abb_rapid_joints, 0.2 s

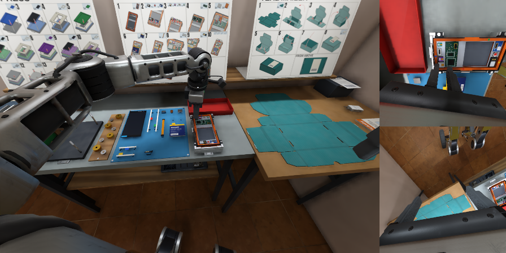R joints 121 69 -86 126 -60 109 -117, 295 -260 247, 0 0 -100, 0 100 0, 110. L joints 88 21 -90 70 -92 88 -34, 537 105 57, 0 0 -100, -99 -11 0, 19. Torso joints 356. Base. Head 15 45. Camera 119 21 408, 68 18 -71, 26 -97 0
T_ROB_R: MoveAbsJ [121.4,68.8,-86.5,126.4,-60.2,108.7,-116.9], vmax, fine, tool0;
T_ROB_R: g_MoveTo 110.0;
T_ROB_L: MoveAbsJ [87.6,21.0,-90.1,70.4,-91.8,88.4,-34.0], vmax, fine, tool0;
T_ROB_L: g_MoveTo 19.0;
Set_torso [355.7];
Set_base [0.0,0.0,0.0];
Set_head [15.0,45.0];

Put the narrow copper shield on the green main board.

T_ROB_L: MoveAbsJ [87.6,23.6,-90.2,69.3,-91.7,88.3,-53.7], vmax, fine, tool0;
